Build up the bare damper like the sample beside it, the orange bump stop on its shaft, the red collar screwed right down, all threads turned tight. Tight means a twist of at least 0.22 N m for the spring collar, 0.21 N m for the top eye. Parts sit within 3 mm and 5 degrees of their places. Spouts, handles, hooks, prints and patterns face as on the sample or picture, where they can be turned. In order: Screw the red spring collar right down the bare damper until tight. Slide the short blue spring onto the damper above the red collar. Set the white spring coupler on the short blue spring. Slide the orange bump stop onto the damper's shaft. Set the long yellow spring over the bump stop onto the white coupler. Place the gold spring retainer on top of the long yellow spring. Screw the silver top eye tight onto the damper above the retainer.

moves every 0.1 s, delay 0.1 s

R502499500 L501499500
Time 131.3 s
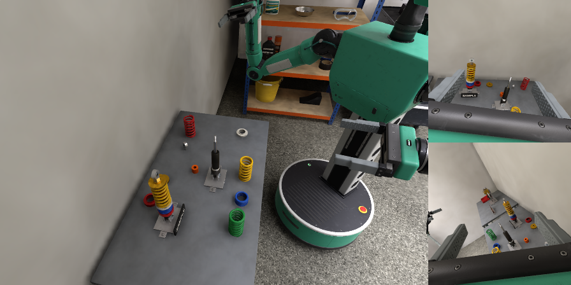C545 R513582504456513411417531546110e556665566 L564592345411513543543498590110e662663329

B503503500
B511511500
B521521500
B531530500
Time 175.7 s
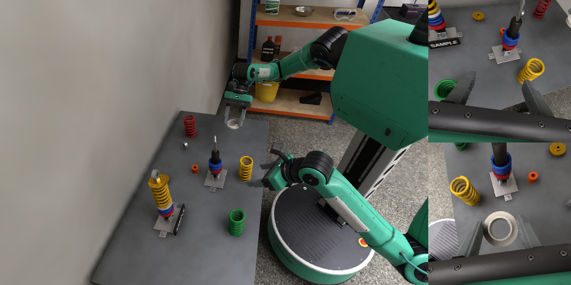C545 R513663442482581444405500531054e577653540 L531657371441569542558500581076e631671311

R486465466499489500500 L519476457500487499500
R486467466499489500500e442469485 L515477457500487499500e510493483
R485470466499490500500e447474480 L511478458499488500500e507492485
R484475467499491500500 L508480460499489500500e505491485
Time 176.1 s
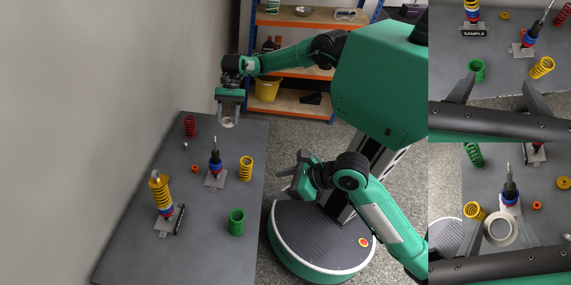C545 R506647427492581442401500514054e549641535 L540647353434569529540499591076e638669303

R484480466499491500500 L506479459500489499500e504489484
R484485465500491501500 L506478455500488499500e504487483
R486490467500492501500 L507478454500488499500e504486483
R490495476500495501500 L507479458500489499500e503487484
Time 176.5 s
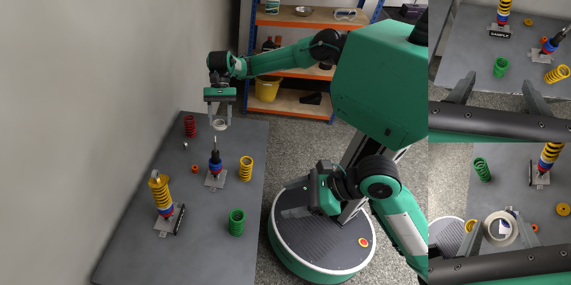C545 R499639413500581442400500501054e532640519 L543638334431570517524500597076e640664296

R495497486499497500500 L506482466500491500500e502489487
R499498495499499500500 L505488477499494500500e502493492
L503492487499496500500
hold
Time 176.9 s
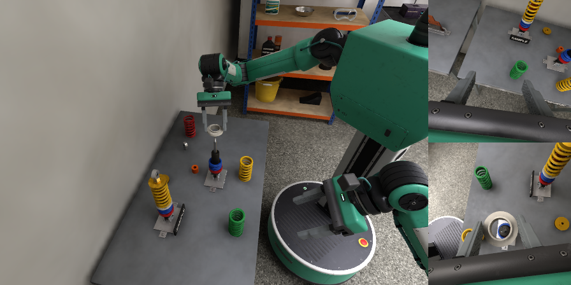C545 R496638405503581441400500495054e527642510 L545631319430571508511500599076e642660290

hold
L501500500
hold
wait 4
R501505500
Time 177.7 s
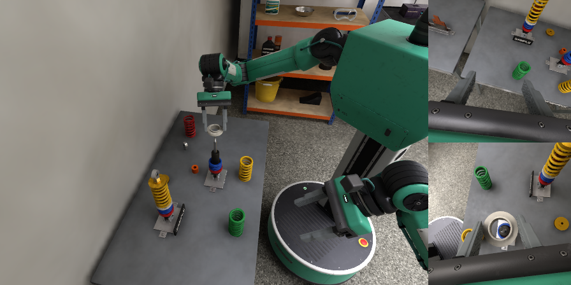C545 R496638405503581441400500495054e527642510 L545630318430571506509500600076e642659290

R501511499
R501520499
R501527500
R501535500
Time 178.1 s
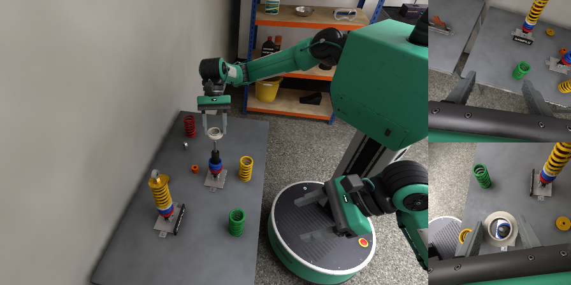C545 R495643405503581441400500495054e529643511 L545630318430571506509500600076e642659290

R501541500
R502539500
R502533500e512513501
R501531500e511513500
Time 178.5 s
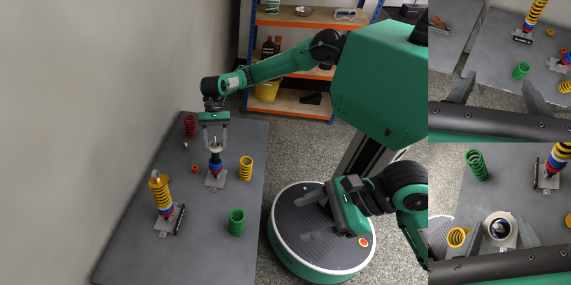C545 R496660405503581441400500495054e535648514 L545630318430571506509500600076e642659290

R501532500e511512500
R501528500
R501521500
R501514500
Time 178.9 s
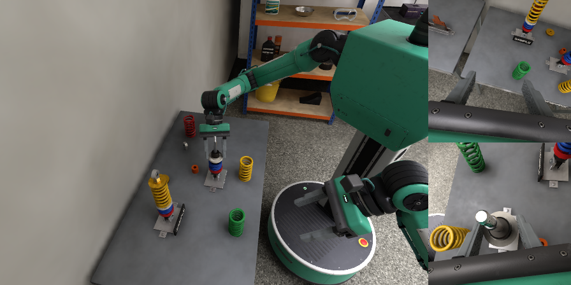C545 R496674405503581441400500495054e540653515 L545630318430571506509500600076e642659290

R501508500
R501504500
hold
hold
